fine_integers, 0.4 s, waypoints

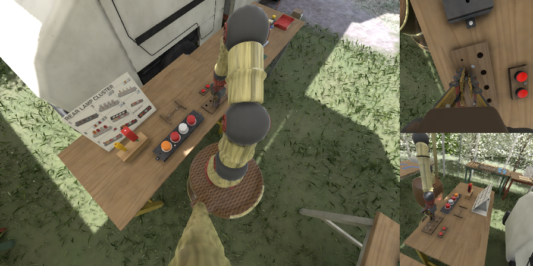R 429 -300 41, 0 0 -100, 100 3 0, 8. Base. Camera 23 152 897, 31 -24 -92, -60 -80 0
42928,-29983,4053,-21894,-22471,26,763,0,0,0

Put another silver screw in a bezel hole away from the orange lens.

42256,-29284,8169,-21874,-22456,35,0,9,-47,0
